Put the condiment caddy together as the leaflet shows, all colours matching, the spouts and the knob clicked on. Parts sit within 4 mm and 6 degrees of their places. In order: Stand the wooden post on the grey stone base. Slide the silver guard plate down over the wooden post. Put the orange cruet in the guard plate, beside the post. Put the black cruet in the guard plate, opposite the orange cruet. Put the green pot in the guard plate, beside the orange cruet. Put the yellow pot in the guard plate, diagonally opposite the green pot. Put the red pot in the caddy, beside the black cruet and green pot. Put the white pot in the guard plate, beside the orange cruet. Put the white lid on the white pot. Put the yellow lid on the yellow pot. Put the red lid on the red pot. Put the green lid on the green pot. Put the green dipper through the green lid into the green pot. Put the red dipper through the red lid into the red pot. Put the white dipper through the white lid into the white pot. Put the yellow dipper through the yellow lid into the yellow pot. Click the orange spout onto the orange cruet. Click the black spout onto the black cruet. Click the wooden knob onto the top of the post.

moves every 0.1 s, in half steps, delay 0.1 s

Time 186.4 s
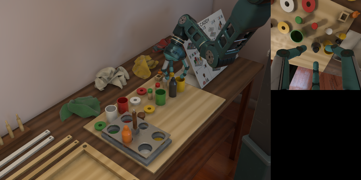C536 R534688537499600500579501561062t500461653i534520653m466519653e569635486

hold
hold
hold
R500538500t500503500i497498500m503498500
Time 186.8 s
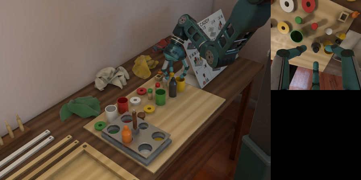C536 R533688537499600500580501561062t500461653i534520653m466519653e569635486

R500574500t500509500i492495500m508496500
R500574497t500512500i489494500m511494500
R500548500t500512500i489494500m511494500
R500522500t500508497i489494496m510494496
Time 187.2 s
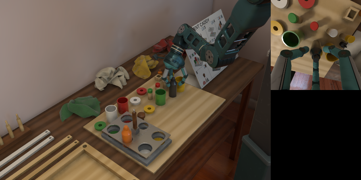C536 R533700537499600500580501561043t500471653i526515653m474515653e569635486

Rt500502500i498499500m502499500
Rt500507498i491495497m508495497
R500500500t500515495i482489492m518490492
Rt500523489i471483483m528484483
Ri472484483
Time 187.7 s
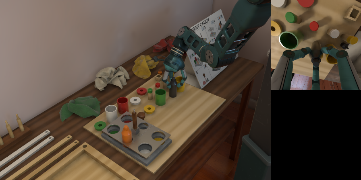C536 R533701537499600500580501561034t500475652i522513652m478513652e569635486

Rt500519491i475486486m524486486
R500496497t500518492i477487488m522487488
R501482484500504500500t500517493i478487489m522487489
R500468465500510500500t500516493i479488489m521488489
R498468431500522500500
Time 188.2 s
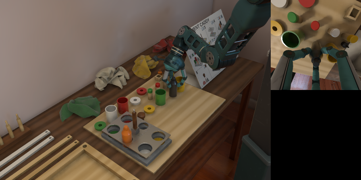C536 R534699535499600500581501559034t500476652i522513652m478513652e570636484

R494472403500532500500i480488490m520488490
R488476389500536500500t500515494m519489490
R478476388500536500500i480489490
R467478391500536500500
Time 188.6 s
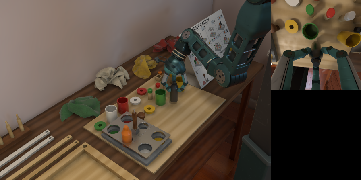C536 R532693516499600500592500540034t500475652i522513652m478513652e575643466

R457480399500536500500
R446482402500538500500
R439484406499536501500t500514494i481489491m518489491
R428486413499528501500
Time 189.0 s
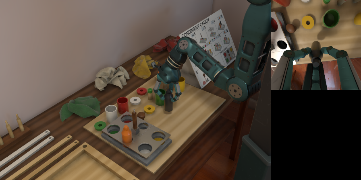C536 R522689495500600501599500515034t500475652i522513652m478513652e581645449

R420486421499520501500
R410490429
R409496436499504501500
R424506452
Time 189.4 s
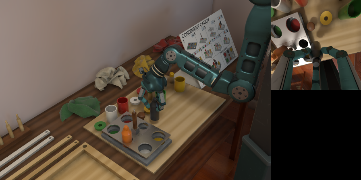C536 R508687480500600501600500503034t500475652i522513652m478513652e581645448

R446514467
R474512484
R491504495
hold
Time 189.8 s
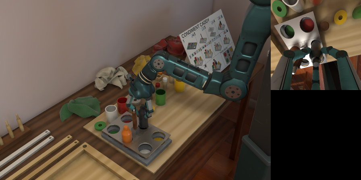C536 R496689473500600501600500503034t500475652i522513652m478513652e574645451

hold
hold
hold
hold
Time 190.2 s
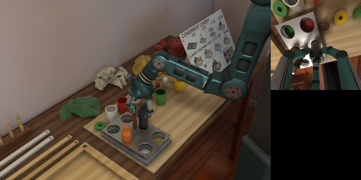C536 R496689473499600500600501503034t500475652i522513652m478513652e574645451

R500502500
R499506501501500501500
R499512501
R500518500
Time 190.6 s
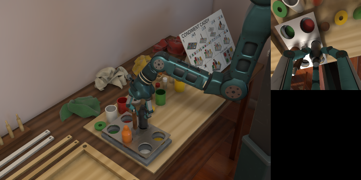C536 R495690473499600501600501503034t500475652i522513652m478513652e574645451

R501524499
R501530499
R500528500
R500526500
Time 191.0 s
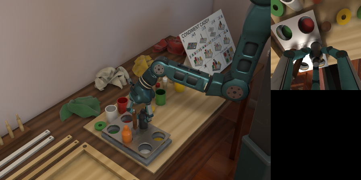C536 R495695473499600501600501503034t500475652i522513652m478513652e575645450

R500520500
R500516500
R500510500
hold
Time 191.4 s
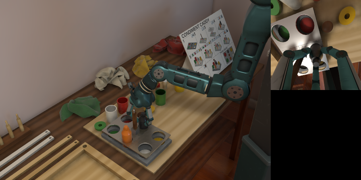C536 R495700473499600501600501503034t500475652i522513652m478513652e576645450

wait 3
Rt500507497i490494496m509494496
R500500500t500499500i499500500m501500500
R500498500i501500500m499500500
R500498500t500499500i501501500m499501500
R500498500t500498500i501501500m498501500
R501492501t500498500i502501500m498501500
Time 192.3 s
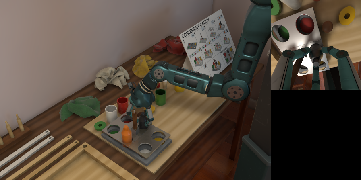C536 R495700473499600501600501503038t500473652i524514653m476514652e576645450

R503474508t500492500i507504500m493504500
R509460522t500487500i511507500m489507500
R524468554500498500500t500486500i512507500m488507500
R538486586t500490500m491505500
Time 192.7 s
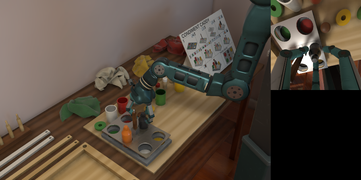C536 R496695475499600501600501503052t500466652i530517653m471517652e576645450

R543498604499496499500
R543502607
R544506606500496497500
R546508607
